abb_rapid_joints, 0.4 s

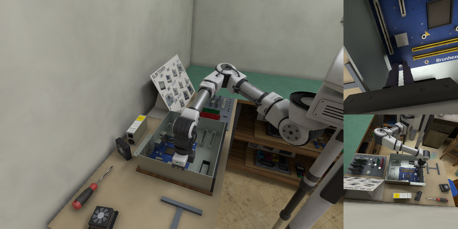R joints 17 102 -95 123 -82 79 83, 528 281 16, 0 0 -100, 38 -93 0, 12. Torso joints 559. Base. Camera 228 666 623, 56 -61 -56, -73 -68 0
MoveAbsJ [16.9,102.4,-95.5,123.5,-82.4,78.8,83.1], vmax, fine, tool0;
g_MoveTo 11.8;
Set_torso [559.4];
Set_base [0.0,0.0,0.0];

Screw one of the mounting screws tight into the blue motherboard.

MoveAbsJ [17.0,101.7,-95.1,123.5,-83.2,79.3,66.4], vmax, fine, tool0;
Set_base [-0.1,0.0,0.0];
